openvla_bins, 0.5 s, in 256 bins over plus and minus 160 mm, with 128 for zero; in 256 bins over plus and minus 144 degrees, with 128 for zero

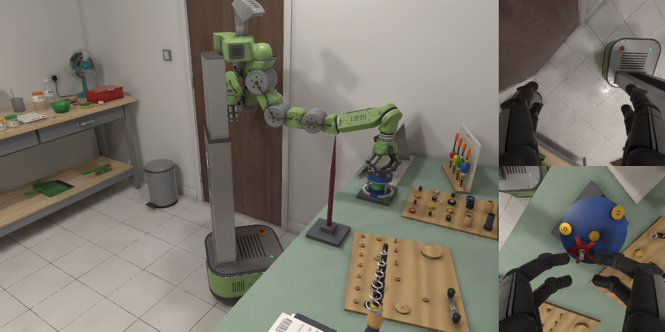R 562 27 1565, 2 91 41, 98 -9 15, 30, tips 19 -23 130, 18 23 131, -18 23 131, -18 -22 131. L -108 -312 2386, 3 91 41, 19 40 -90, 126, tips 18 74 147, 18 -74 147, -18 -74 147, -18 74 147. Base. Camera 820, -3 -91 -41

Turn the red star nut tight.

141 123 140 127 80 106 59 128 128 128 128 128 128 128 128 128 128 128 128 128 128 128 128 128 128 255 128 128 128 128 128 128 128 128 128 128 128 128 128 128 128
